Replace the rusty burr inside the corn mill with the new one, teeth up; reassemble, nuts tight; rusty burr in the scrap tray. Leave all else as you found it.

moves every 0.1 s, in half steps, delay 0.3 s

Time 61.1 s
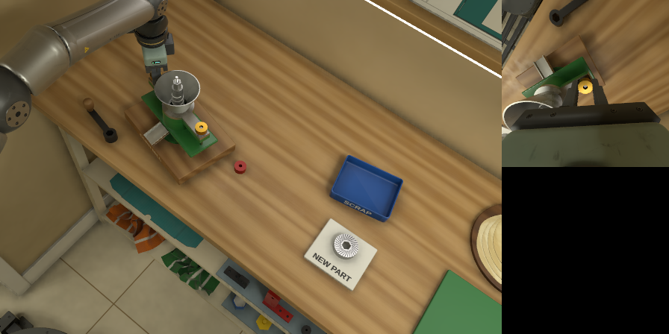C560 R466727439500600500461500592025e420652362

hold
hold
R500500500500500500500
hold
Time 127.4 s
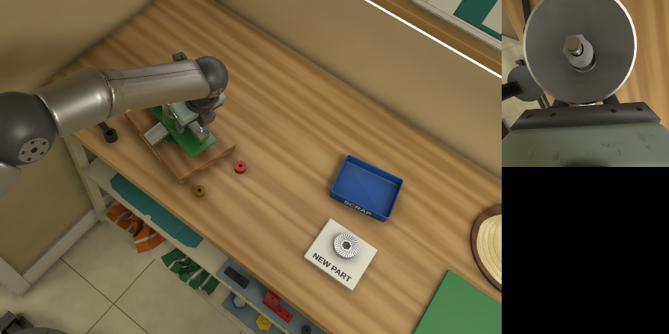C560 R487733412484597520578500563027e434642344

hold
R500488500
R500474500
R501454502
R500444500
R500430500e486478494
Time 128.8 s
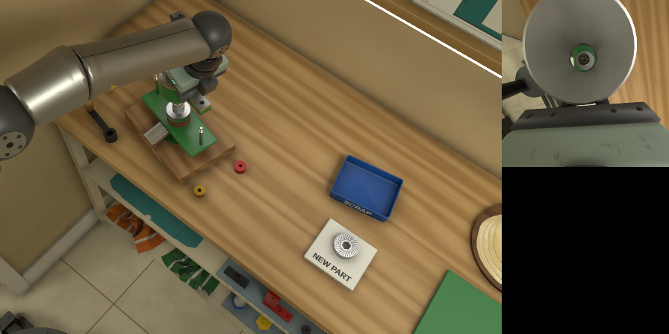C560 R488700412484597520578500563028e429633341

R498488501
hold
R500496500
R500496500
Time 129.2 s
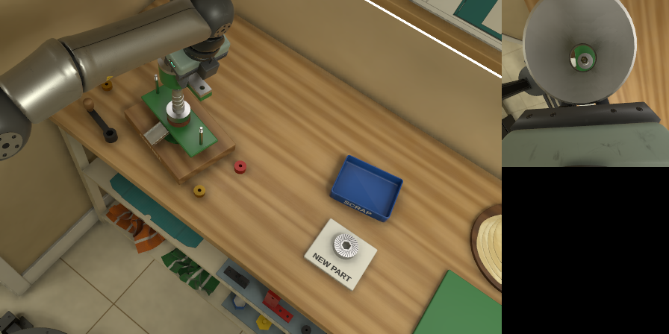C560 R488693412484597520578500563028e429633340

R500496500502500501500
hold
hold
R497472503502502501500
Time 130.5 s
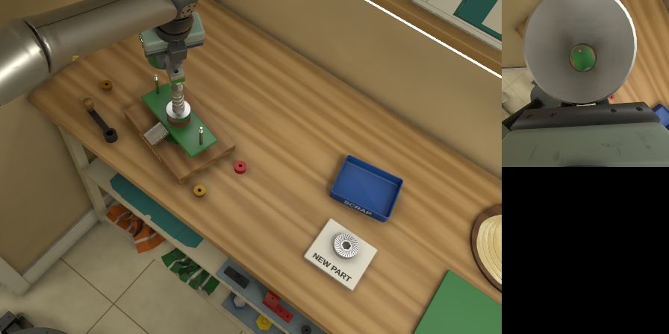C560 R473695424493597525596500527028e415626344

R435568551502552499500
R437570549502550499500
R443578543502544499500
R453588538502538499500
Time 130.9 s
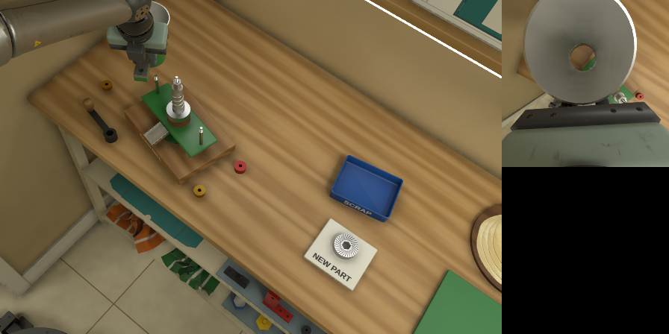C560 R457712437505597525598500480028e402628353

R466596526502530499500
R474598520502520499500
R486590510502510499500
R493576504502504499500
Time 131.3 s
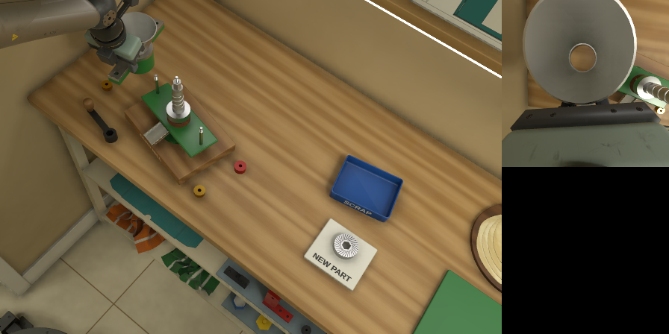C560 R446732446512597523588500452028e393638363

R500550500
R500528500
R500512500502500499500
R500506500
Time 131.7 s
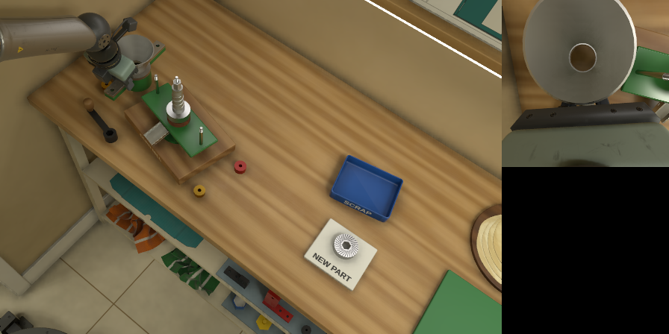C560 R444748447513597522585500447028e394646369

hold
R500500500499500498522
hold
hold
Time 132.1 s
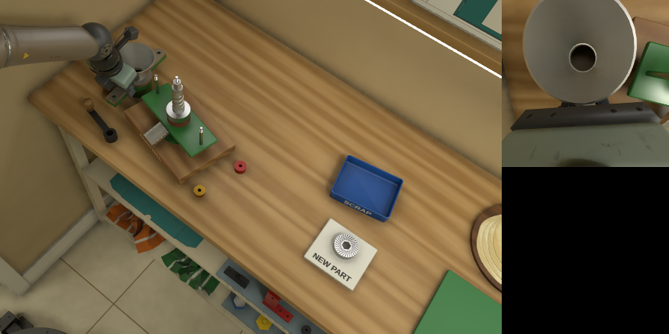C560 R445752447513597522585500447028e394648369

hold
hold
hold
R496476495
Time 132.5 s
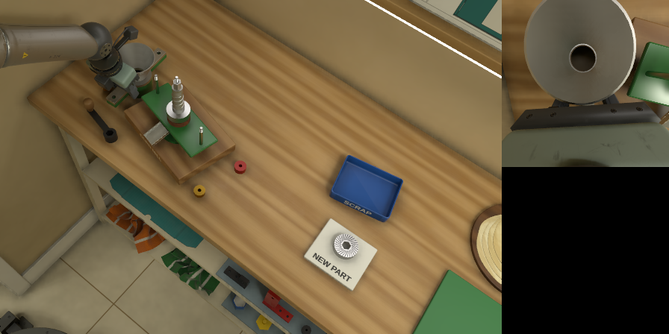C560 R445751447514597522585500447050e394648369

R492448488e483464482
R489426482e476450474
R485422475e478444467
R473432462e472438458
R465448448502500499505
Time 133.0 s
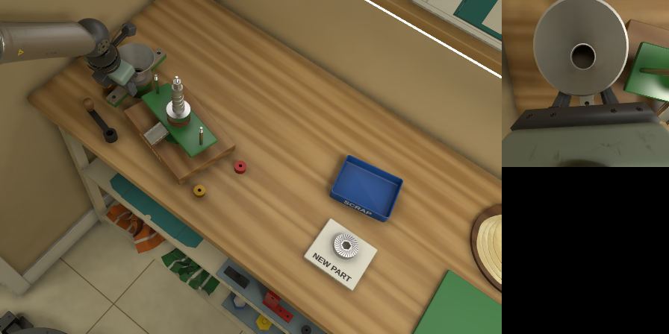C560 R443744445514596522585500447050e391641366

R476460442509500495500
R501466444518502489514
R541474455533502478500
R575480462546502471507
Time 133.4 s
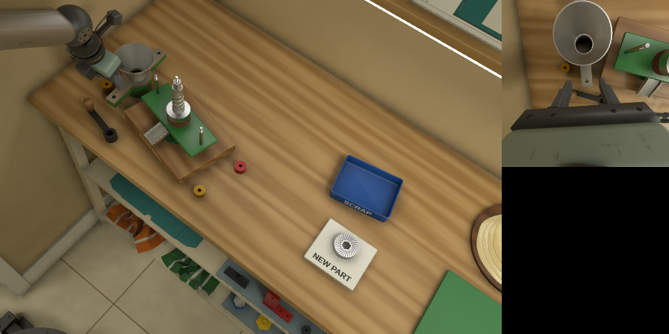C560 R437729434516595526585500447055e385626355

R587484463541504474500
R585484464531506479500
R585484464523506485500
R591484460514508490500
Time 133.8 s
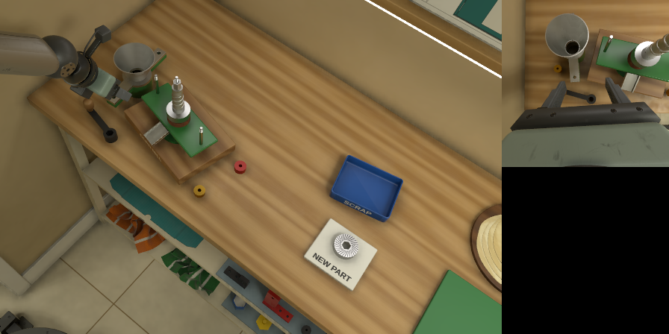C560 R450724425533580550584500445076e394616341

R583488462507508494500
R560494471504506499503
R540496480
R520498490500502500500
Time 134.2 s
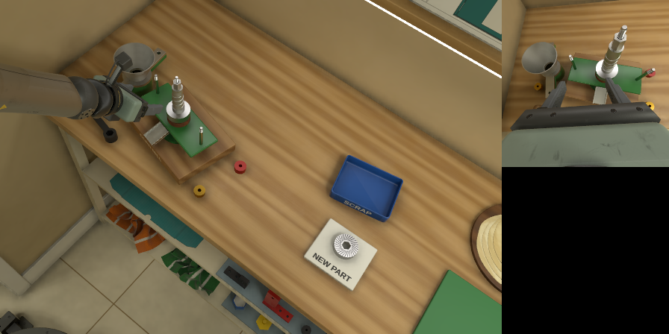C560 R469721416542571557581499441076e410614330

R505500496
hold
hold
hold
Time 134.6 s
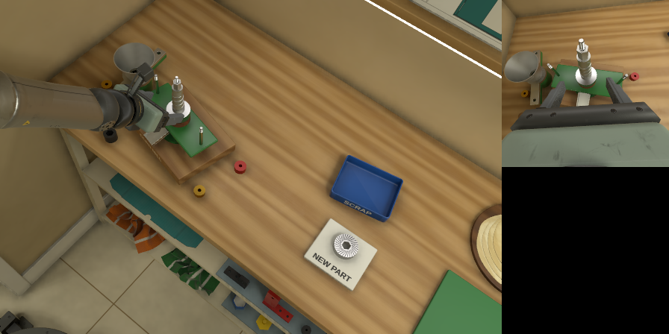C560 R474721414543570557580500439079e414615328

hold
R510520512
R519542524
R526554532
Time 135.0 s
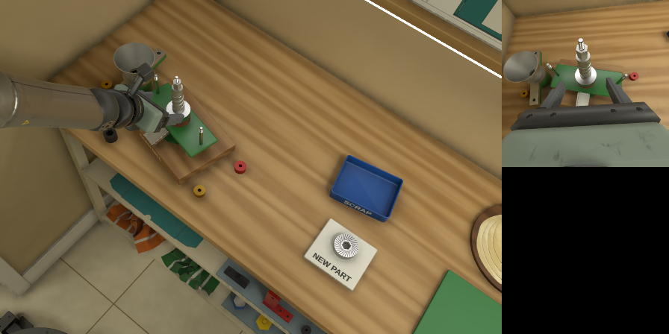C560 R475721414543570557579500439079e414615328

R526550534
R521540529
R514526519
R507512509
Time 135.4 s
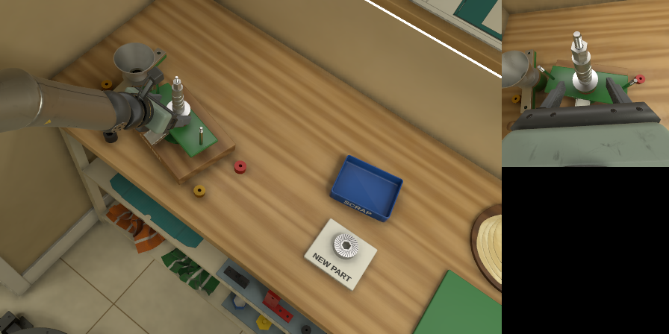C560 R479731420543570556579500439079e421623335

hold
hold
R500498500500500500460
R500500500500500500460
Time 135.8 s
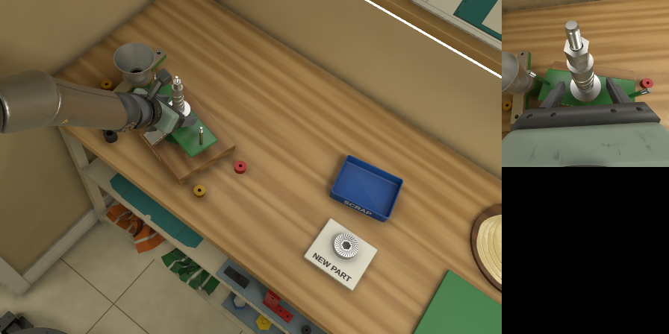C560 R481735423543570556579500439079e423626338

R500500500500500500460
R500500500500500500460
R500500500500500500490
R500500500500500500490
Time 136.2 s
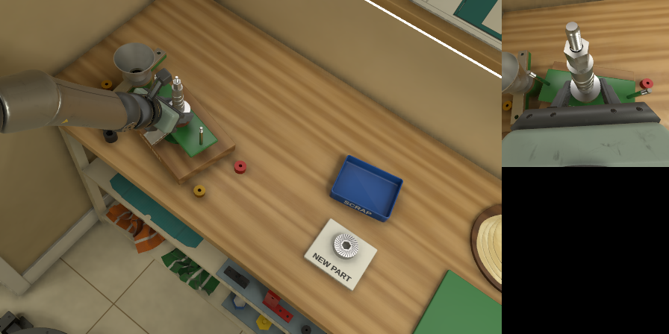C560 R481735423543570556579500439054e423626338

R500500500500500500490
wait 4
R500488500
R500472500
R500448500
R500430500
R500418500
R500414500
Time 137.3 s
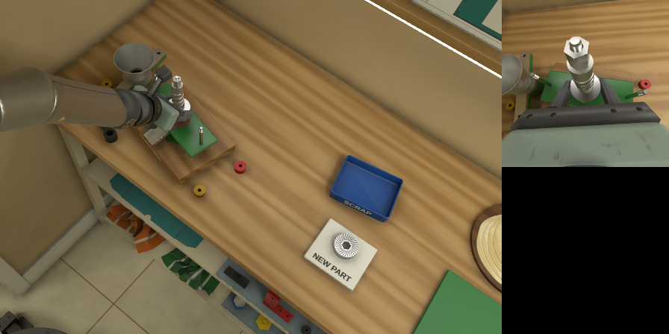C560 R481727423543571556580500439054e420623337

R499412498
R499416498
R500428500
R500446500
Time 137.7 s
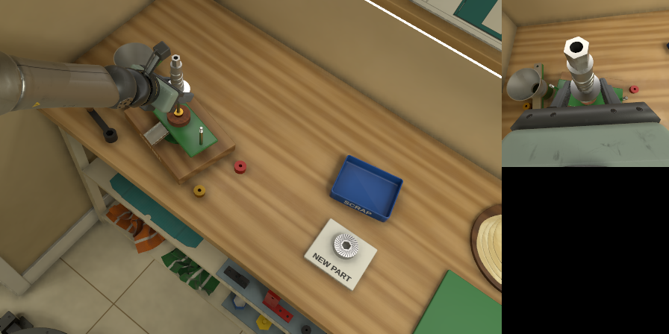C560 R481711422543571556580500439054e411616332

R500468500
R500484500
hold
R500498500
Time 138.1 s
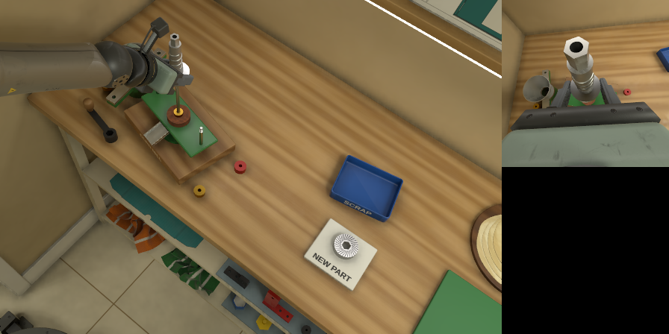C560 R481699423543571556580500439054e405612330

hold
hold
R505480495500502500500
R511466487500506500500
R524482468500512500500
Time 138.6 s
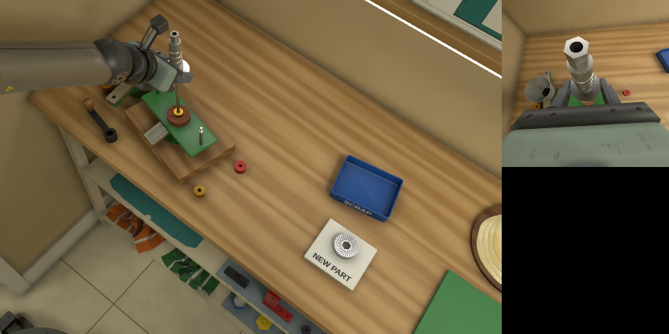C560 R481699422543571556579500439054e405612330

R538512452500520500500
R552536440500526500500
R556548432500528500500
R561554427500524500500
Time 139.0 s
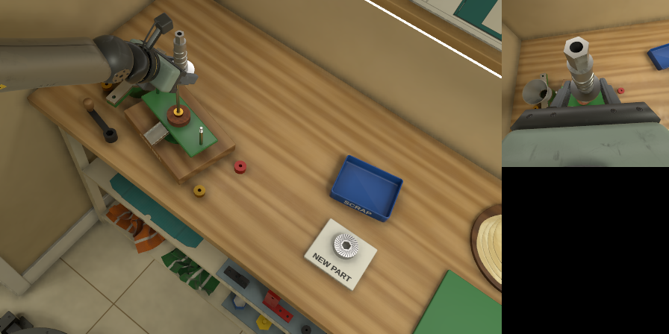C560 R487697416548571552573500432054e403611329

R561552427502518499500
R558554426500512500500
R555554430500508500500
R551562438
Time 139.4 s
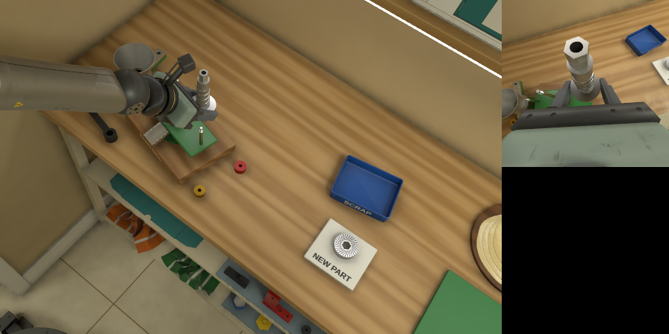C560 R500708401556571543560500420054e408614331

R543574446
R532586460
R520594474
R510598485
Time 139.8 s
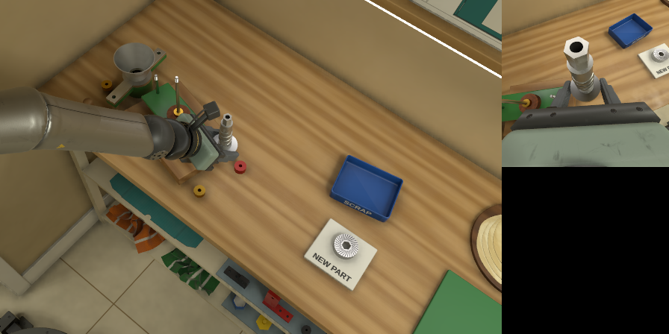C560 R511723387558571541557500418054e425618324

R504600491
R501586498
R499570498
R498546499
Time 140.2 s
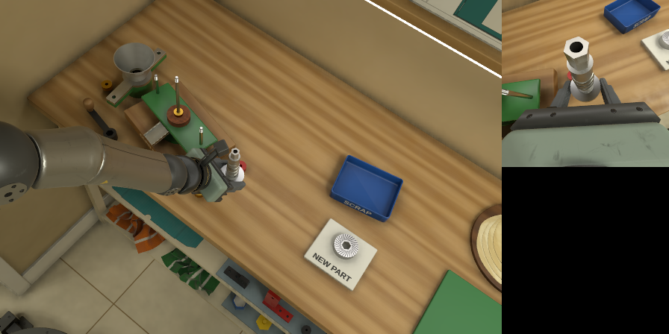C560 R514745383558571541557501418054e440630323

R498526501
R500510500
R498506501
R500502500
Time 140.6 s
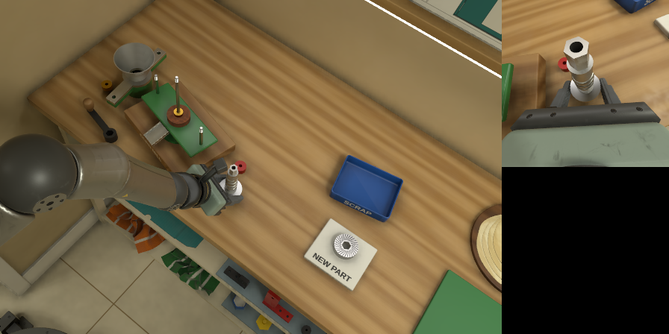C560 R514757383558571541557501418054e446638326

R500502500499500498524
hold
hold
hold
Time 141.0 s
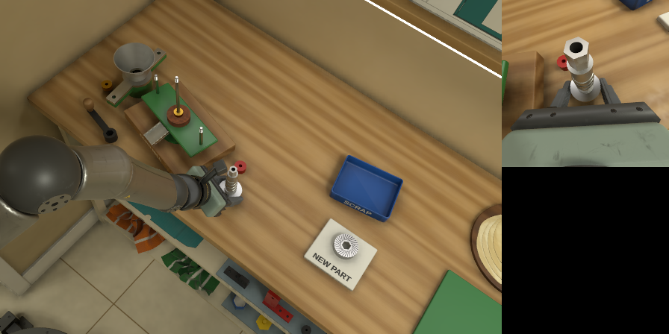C560 R514758383558570541557500418072e446639326

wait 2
R485482490
R471460479
R469444478
R474438482
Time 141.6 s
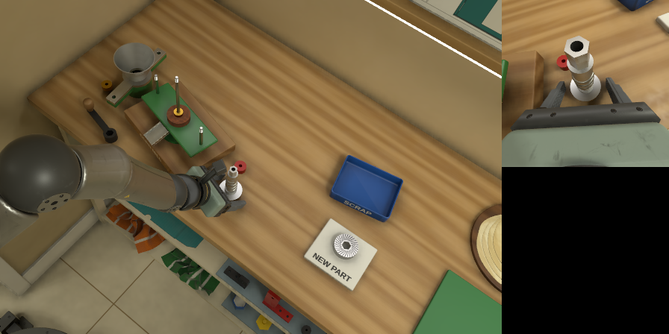C560 R514758382558571541557500418078e445637326

R485420492
R490406503501498502494
R479412522501494502500
R461428540500490500491
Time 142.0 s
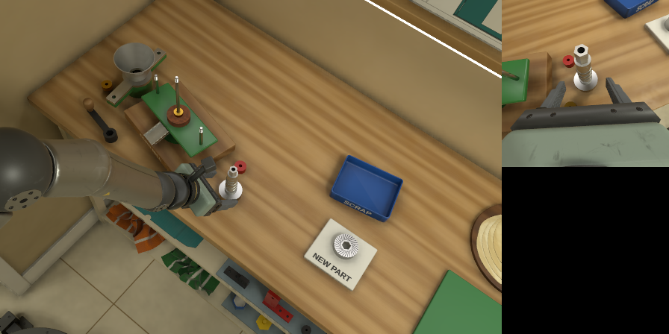C560 R508745378558570541557500418078e436625321

R444448559500486500500
R435466572500482500491
R430482578500480500500
R427488579500480500491
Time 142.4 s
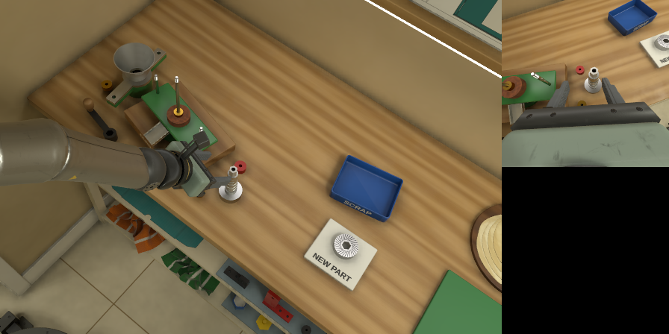C560 R501727385556570544562500422063e424616319

R426492577500482500500
R429494574500482500496
R444496559500484500500
R461496540500490500500
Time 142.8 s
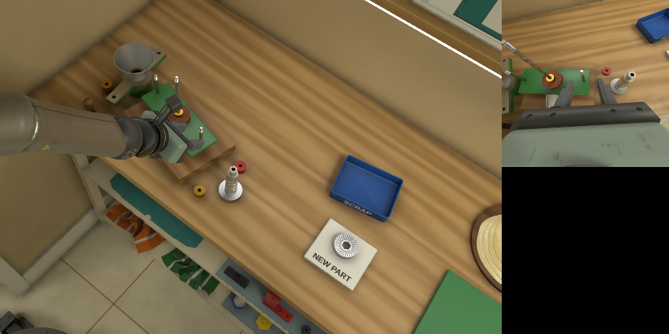C560 R486722402548571552573500431045e417615325

R481498522500494500500
R493498510
hold
hold
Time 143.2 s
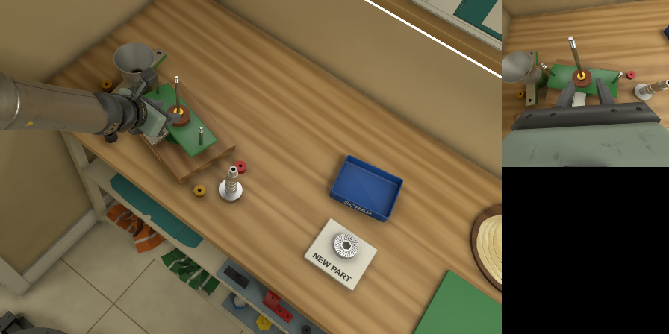C560 R475721413543571556579500439041e414615329

hold
hold
R509520510
R517542522
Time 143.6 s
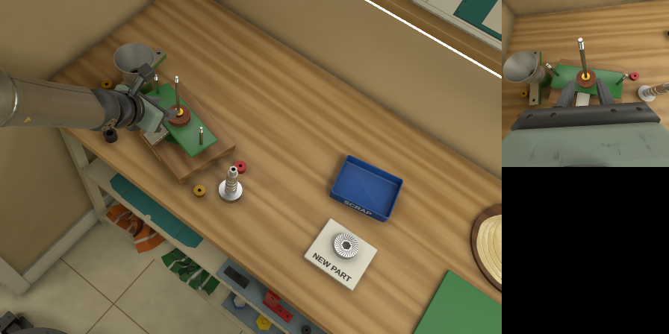C560 R475721414543571556580500439041e414615329

R524554533
R526550534
R522540527
R516526518
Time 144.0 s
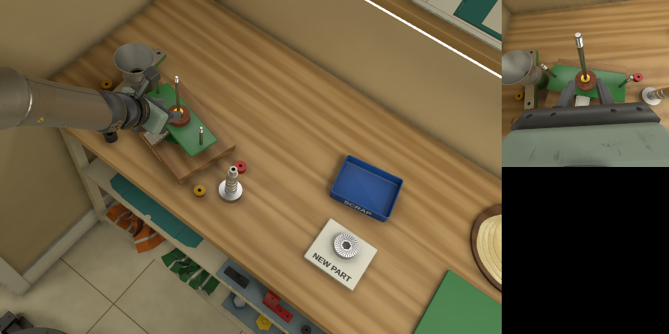C560 R478729418543571556580500439041e418621334

R507512510
hold
hold
R499498498500500500460
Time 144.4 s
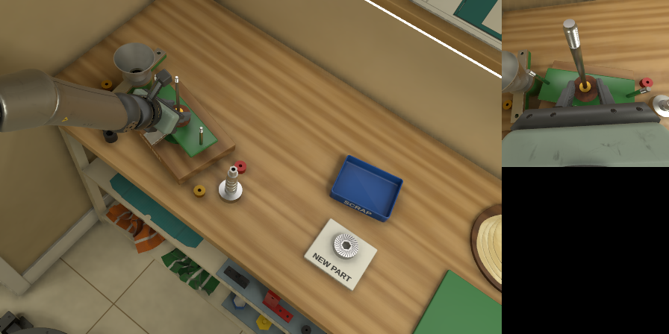C560 R481735423543571556580500439041e422626339

hold
R500500500
hold
hold
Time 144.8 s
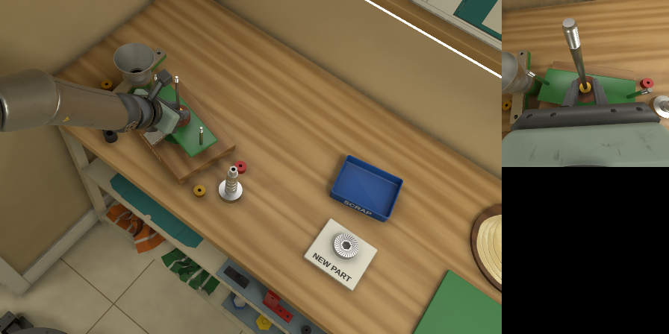C560 R481735422543571556580500439020e422626339

hold
R500488500
R500472500
R500450500
R500434500
R500422500
